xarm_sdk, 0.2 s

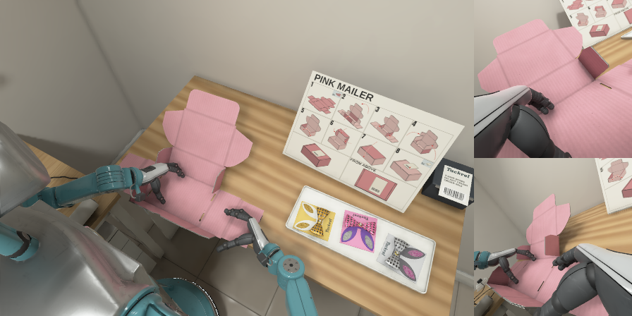R 356 -155 54, -34 90 -26, 94 33 -10, 96, tips 15 -12 123, 21 104 125, 4 107 125. L 409 85 18, 5 -31 -95, -100 -1 -5, 92, tips 15 7 124, 21 -99 125, 4 -101 125. Base. Camera 141 -369 873, 46 31 -83, 49 -87 -6
right.set_servo_cartesian([356.5, -154.7, 54.0, -159.4, -73.8, 89.2])
right.set_gripper_position(850)
right.move_thumb(15.3, -12.2, 122.5)
right.move_index(21.1, 104.3, 124.7)
right.move_middle(4.1, 106.6, 125.4)
left.set_servo_cartesian([408.5, 84.8, 18.3, -176.9, -17.8, -90.5])
left.set_gripper_position(818)
left.move_thumb(15.1, 7.3, 123.8)
left.move_index(21.3, -99.4, 125.0)
left.move_middle(3.8, -100.9, 125.1)
base.move(0.0, 0.0, 0.0)

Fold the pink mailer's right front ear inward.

right.set_servo_cartesian([311.5, -170.3, 47.9, -158.8, -74.0, 88.4])
right.move_thumb(15.3, -11.5, 123.2)
right.move_index(21.2, 106.1, 124.5)
right.move_middle(4.4, 106.9, 125.8)
left.set_servo_cartesian([408.4, 85.4, 5.0, -177.0, -17.5, -90.6])
left.set_gripper_position(685)
left.move_thumb(10.1, -5.7, 125.8)
left.move_middle(3.8, -97.8, 126.1)
base.move(0.0, -0.1, 0.0)
